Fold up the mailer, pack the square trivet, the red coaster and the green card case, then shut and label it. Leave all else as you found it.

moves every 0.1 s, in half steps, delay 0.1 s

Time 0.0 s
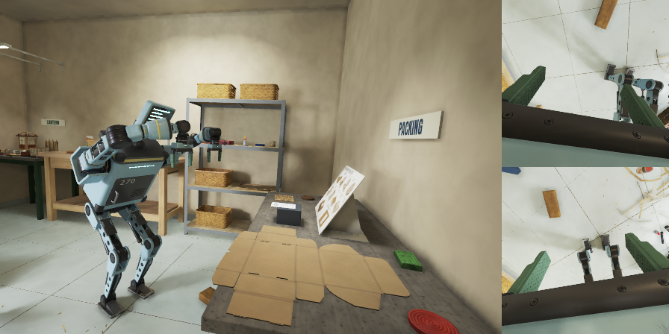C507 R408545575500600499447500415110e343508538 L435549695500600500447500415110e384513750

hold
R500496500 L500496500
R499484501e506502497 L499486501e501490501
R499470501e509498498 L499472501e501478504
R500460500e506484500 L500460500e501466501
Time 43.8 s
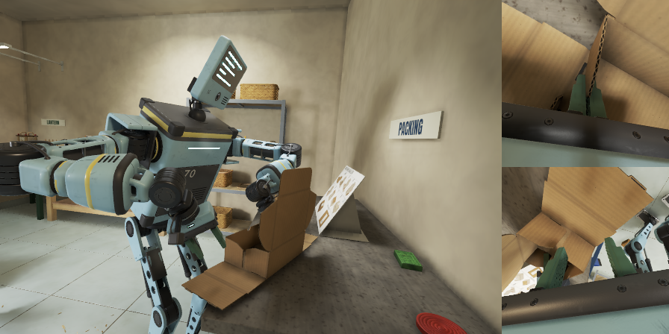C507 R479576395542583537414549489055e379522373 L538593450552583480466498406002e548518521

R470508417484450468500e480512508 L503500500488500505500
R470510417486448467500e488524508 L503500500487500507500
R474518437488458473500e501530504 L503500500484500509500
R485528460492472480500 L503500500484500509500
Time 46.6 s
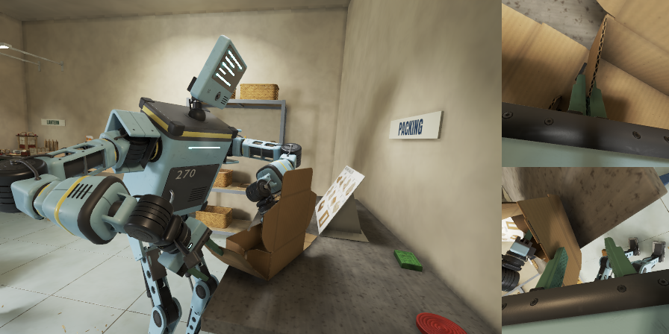C507 R482579388549571551453571447055e380531375 L539593451553583481467500405002e548519521

R546474561
R546484561 L500502497496500498500
R547492560e548508496
R546508559e552510498
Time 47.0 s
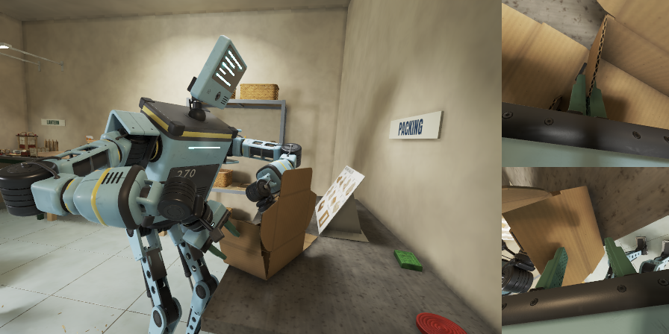C507 R492572401549571551453571447055e388533374 L538593450552583480467499406002e548519521

R544522554497500503500
R534536540488500508500
R526540525477502510500
R519538515465504513500
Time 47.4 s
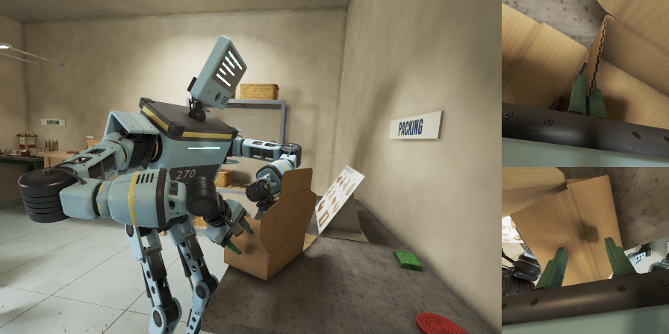C507 R501576412547574549451568445055e399535374 L538594450552583481467499406002e548519521

R514530506457506512500
R508526500454506512500
R506526497453506511500
R507528496453506508500
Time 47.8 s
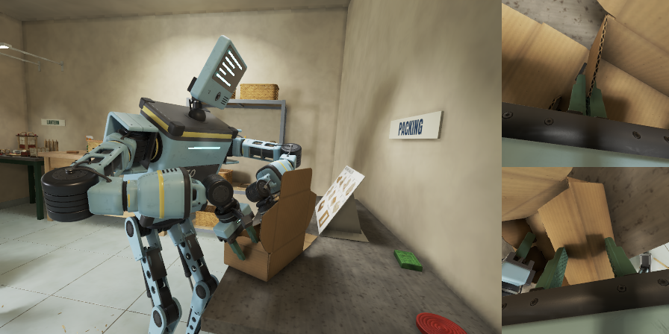C507 R504583414541588523444545430055e409534374 L538594450553583481467500406002e548519521

R507530496453506508500
R509530495452504504500
R507528493453502499500
R506524495462502497500
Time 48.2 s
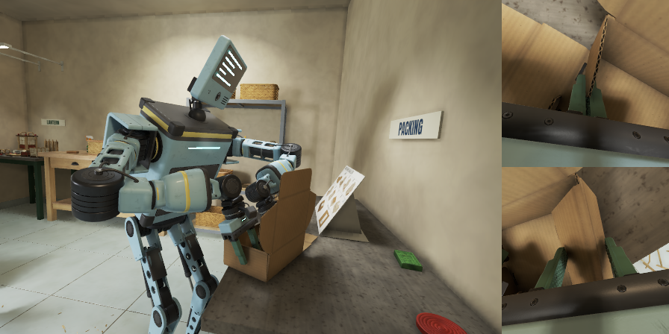C507 R506588414538592489440516422055e421535377 L538594450553583481467500406002e548519521

R504516496472500496500
R502510496485500498500
hold
hold
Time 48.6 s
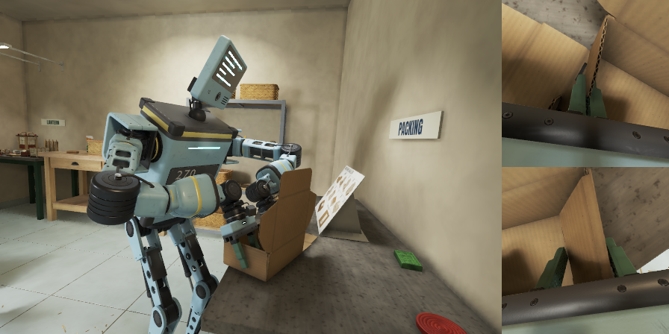C507 R507592413540586470439500420056e427537379 L538594450553583480466499406002e548519521

hold
R497502494500500500460
R493502490500500500460
R488502484499500501460
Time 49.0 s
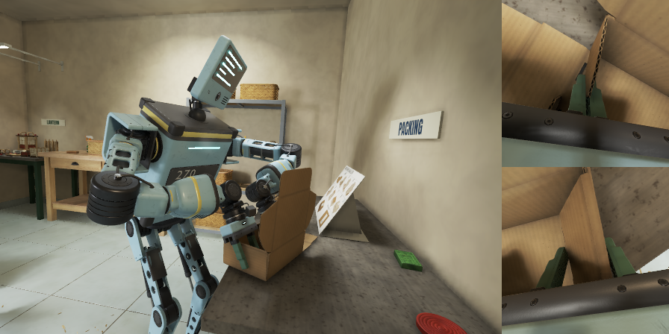C507 R506592412540586469439500421047e426537379 L538593450553583480466499406002e548519521

R491500487500500500490
R492500488500500500490
R492502488500500500470
R493502490
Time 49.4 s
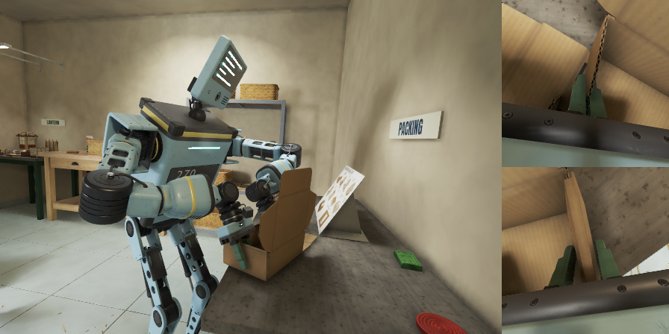C507 R504592409540586470439500421026e423537378 L538593450552583480466499406002e548519521

hold
hold
hold
hold
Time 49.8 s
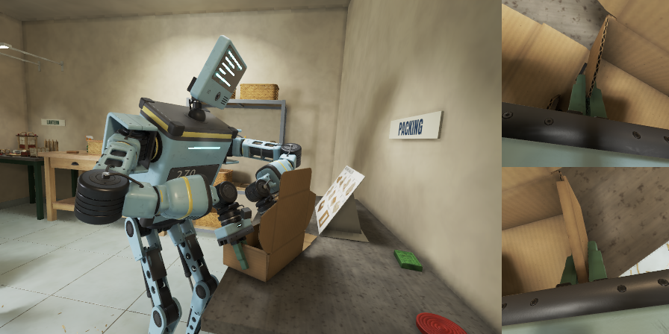C507 R503592408540587470439500421009e421536377 L538593450553583481466500406003e548519521

R501500501500500500500
hold
R501500501501500499507
R501502501
R501506501
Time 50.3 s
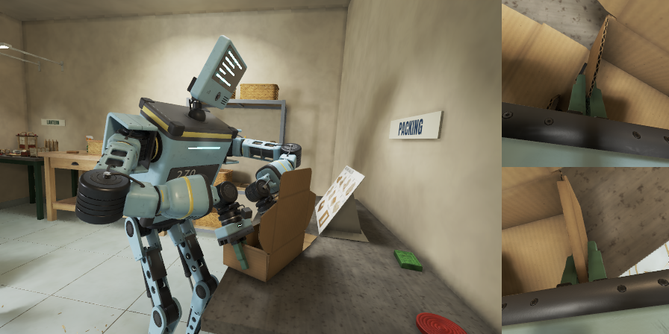C507 R503592408539587469439499420009e422536377 L538593450553583481466499406002e548519521

R501514501
R500520503
R500530503
R499538501500502500507
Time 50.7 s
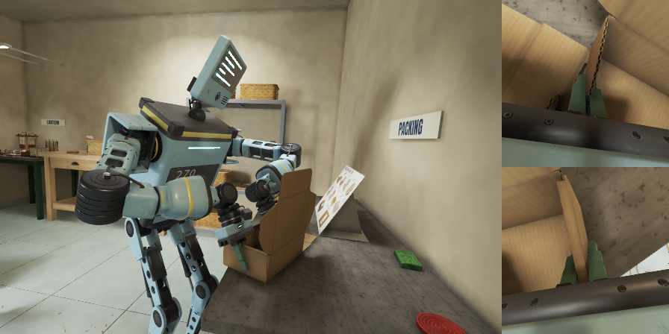C507 R504593408540587470440500420010e422537378 L538594450553583481466500406003e548519521

R499542501
R497544503
hold
hold
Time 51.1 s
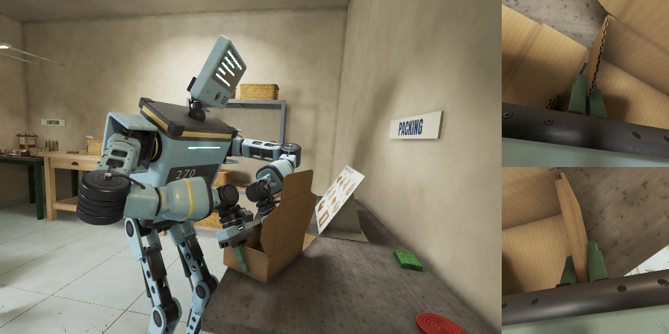C507 R504594408538588471439500420010e422537378 L538594451551584483467501406003e548519521

hold
R497536500496500496490 L502494493490500495510
R497528500 L502490493
R497518500 L502474493e503482503
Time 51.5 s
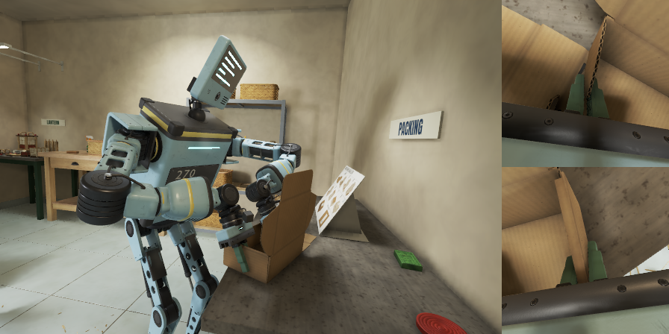C507 R504594408538588472440500420010e422537378 L538593450552583481467500406012e548519521

R499508501 L500456497e504468504
R499502501 L499434499e505458509
R499498501 L499422499e505454512
R500498500497502497500 L500432500e502460509
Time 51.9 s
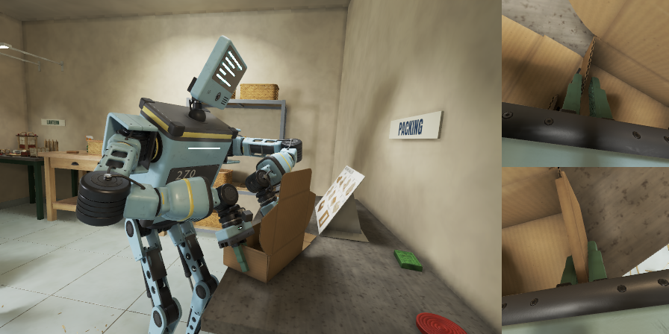C507 R504594408539587471440500420009e422537378 L538582449553582479467497406013e548513522

L500454500
L500478500
L500494500
hold
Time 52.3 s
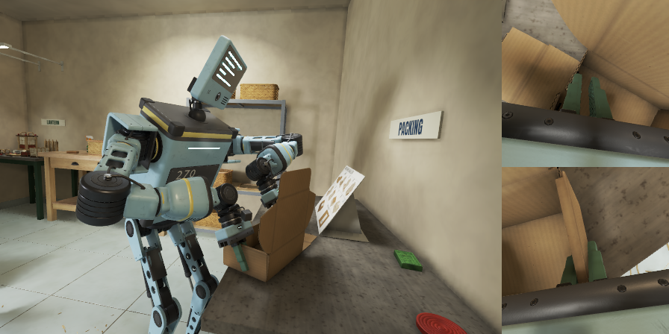C507 R503594408539587470439500421009e422537378 L538573449553582479467497406013e549507523

hold
hold
L501502499500500500540
L501500501500500500540
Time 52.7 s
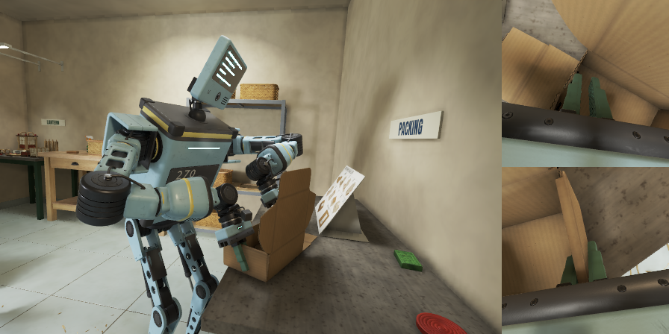C507 R504594408539587470439500421009e422537378 L538573449553582479467497406013e549506523

L505500506500502503540
L519500526495508513500
L536500551490514525500e535496612
L551506576487518536500e534494656
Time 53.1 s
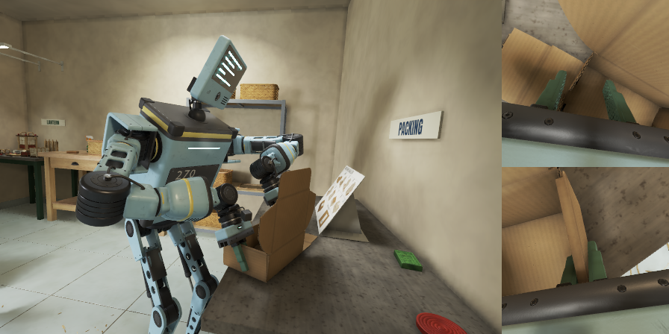C507 R503594408539587470439500421009e422537378 L540573453547585475463493407055e551507528

L557512589485522543500e521504676
L558514593485524543500e503518674
R499502499502500496500 L558510590484522542500e486522657
R499502499504500496500 L557510586486522540500e476524631
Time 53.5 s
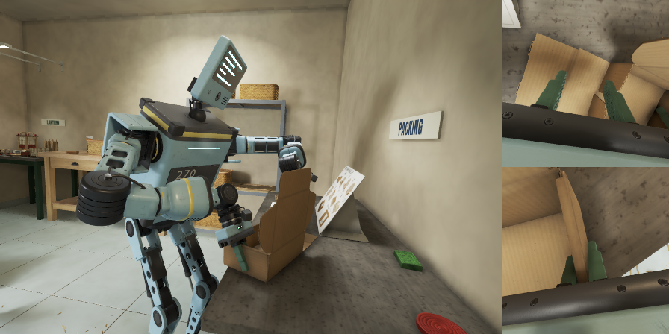C507 R504594408540587470439500421009e422537378 L553575472514591461455471416055e555508564

R499502499507500493500 L555510583486522538500e473526601
R501500499509500492500 L550508579486520538500e476536571
R499502499512500492500 L542514570487518533500e481548547
R500500497512500489500 L533520554488516528500
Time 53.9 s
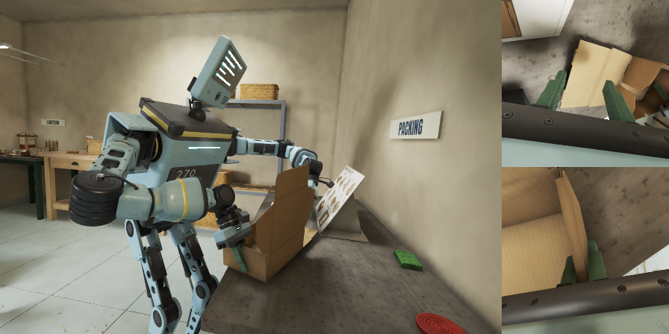C507 R503594408543587475439508421009e418537377 L564577490482586451455449427055e550514587

R499500496513500488500 L517534530489512518500
R499500496513500488500 L501542504494504508500
R499500499510500491500 L491542490496502504500
R499500499506500495500 L487534482497500503500
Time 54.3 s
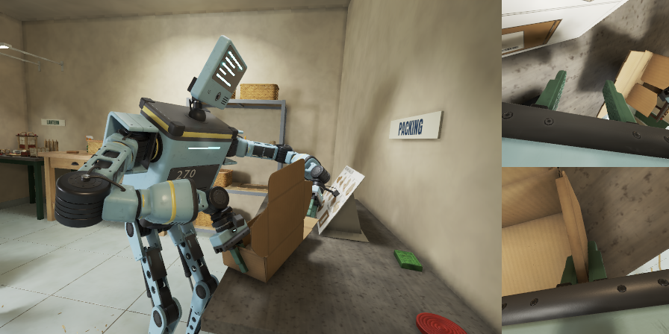C507 R503594407550585483440520422009e412538376 L567584494469579447457439433055e548521590

L481522477
L476510468500500500500
R501500501494500503500 L480502472
R501500501491500505500 L488500484
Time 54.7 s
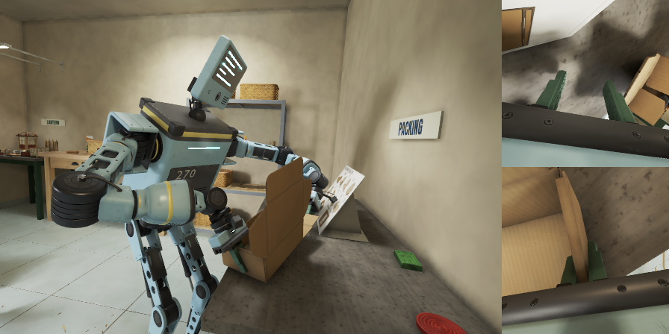C507 R503594407551585484440521423009e410538375 L563588489468578446457438434055e549524586

R504502504488500508500 L492500491
R504502504488498508500 L493500493
R504502504488498508500 L488490487499500501500
R504502504488498508500 L480476478
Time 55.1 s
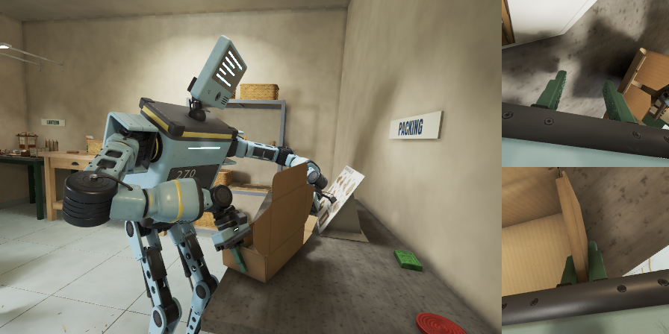C507 R503594407544587477439510421009e416538376 L562588487468578446458438434054e550524585

R504500504488500505500 L467462467496500501500e505486493
R503500503490500504500 L458454460493500504500e506482489
R503502503494500503500 L454454456493500507500
L448458453493500507500
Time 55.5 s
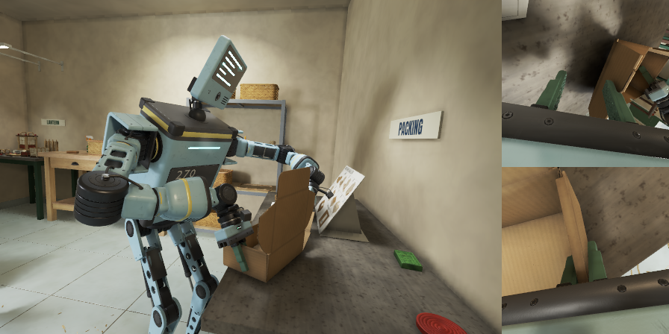C507 R503594408540587470440500420009e421537378 L554579480467575443459434437054e550521584

R501502501 L446466450494502505500
R500502500499502499500 L447474448494500505500
L449484444494500503500e511496462
Re504496499 L452494441e512494451
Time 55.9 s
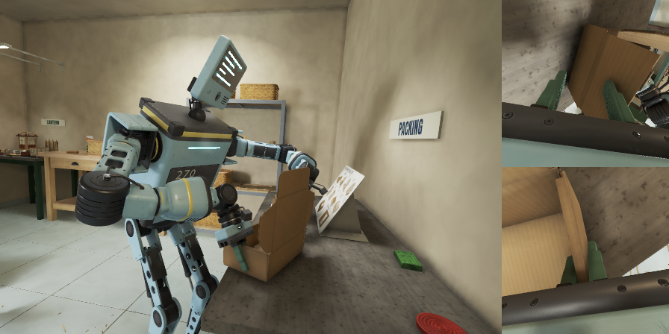C507 R504594408540587470440500420009e421537378 L543573469464571440462430440055e552521579

L456508443e511502447
L461522446501500499500e510502442
L471536456509500492500e508494441
L483540467516498482500
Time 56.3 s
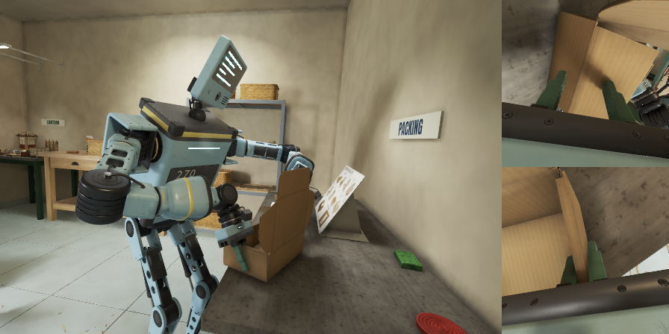C507 R504594408540587470440500420009e422536377 L534575457464572440461430440055e555520567

L491536478521496470500
L496530487523494463500
L502524493524492459500
L505526493524492459500
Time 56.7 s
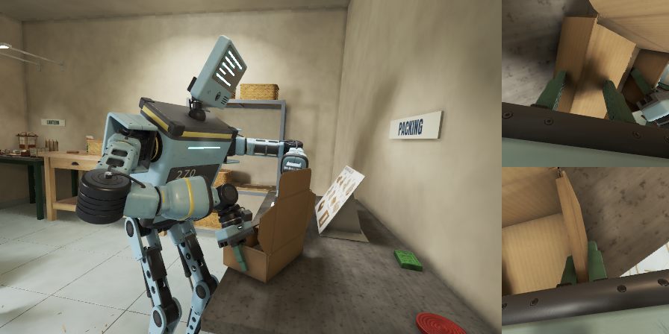C507 R503594408538587470439500421009e422536378 L532582453484586451450450429055e556514554

L506528492522494458500
L507530493519496455500
L509530492518496454500e483488423
L509530492513496455500e480494426
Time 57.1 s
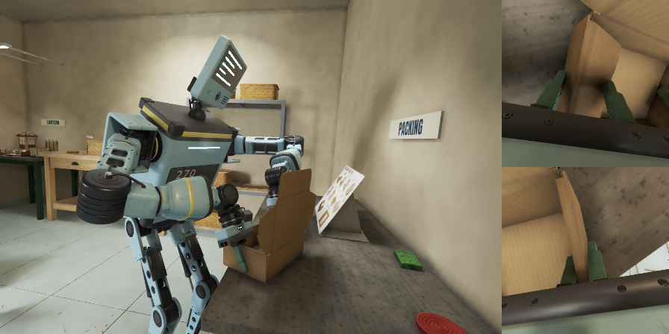C507 R503594408538588470439500421009e422536378 L533587452515592465441480422055e554509539

L509526492507498461500e481504438
L507520496503500470500e485508457
L506514497501500483500
hold
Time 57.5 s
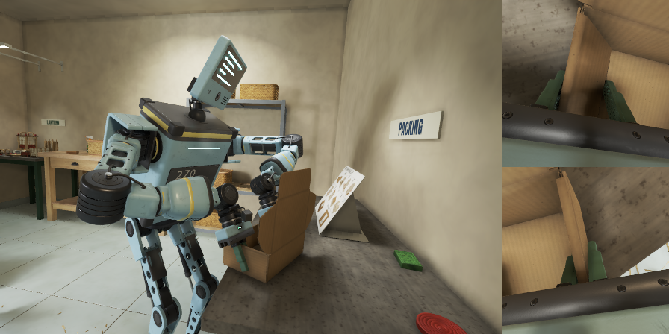C507 R503594408539587470439500421009e422537378 L534591451539587469440499420055e550508526

hold
hold
L504504504499500501490
L508504509501500501490
L514504515501498501490
